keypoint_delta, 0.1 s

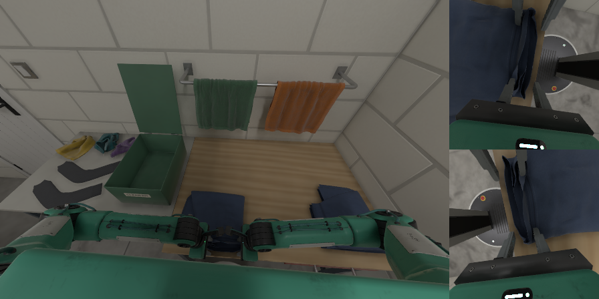R 64 729 135, -25 97 3, 7 -1 100, 40. L -66 728 137, 26 97 -2, -7 0 -100, 40. Base. Camera 1555, 0 73 69, 100 0 0

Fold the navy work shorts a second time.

R499499483500501504499501495 L499499483500501505500501496 B500500500
